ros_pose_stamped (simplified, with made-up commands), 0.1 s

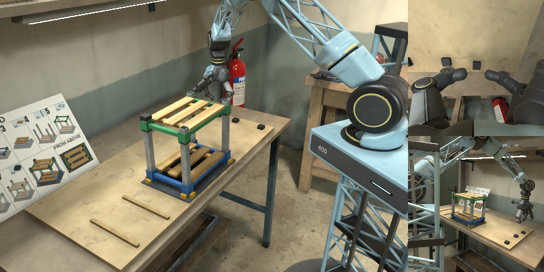R 174 -746 108, 1 -3 -100, 49 -87 3, 35, tips 0 -31 158, 30 125 157, 0 28 160, -30 125 157. Base. Camera 831 584 718, -36 -81 -47, -91 41 -2
pose: {position: {x: 0.1744, y: -0.7460, z: 0.1081}, orientation: {x: 0.967, y: 0.253, z: 0.001, w: 0.014}}
gripper: {position: 0.0354}
thumb: {thumb_x: 0.0000, thumb_y: -0.0305, thumb_z: 0.1580}
index: {index_x: 0.0303, index_y: 0.1248, index_z: 0.1567}
middle: {middle_x: 0.0000, middle_y: 0.0282, middle_z: 0.1596}
ring: {ring_x: -0.0303, ring_y: 0.1248, ring_z: 0.1569}
base: {forward: 0.0000, left: 0.0000, turn_left: 0.000}

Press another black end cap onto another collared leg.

pose: {position: {x: 0.1600, y: -0.7613, z: 0.0712}, orientation: {x: 0.967, y: 0.253, z: -0.002, w: -0.001}}
thumb: {thumb_x: 0.0000, thumb_y: -0.0303, thumb_z: 0.1574}
index: {index_x: 0.0303, index_y: 0.1242, index_z: 0.1575}
middle: {middle_x: 0.0000, middle_y: 0.0289, middle_z: 0.1595}
ring: {ring_x: -0.0303, ring_y: 0.1248, ring_z: 0.1570}
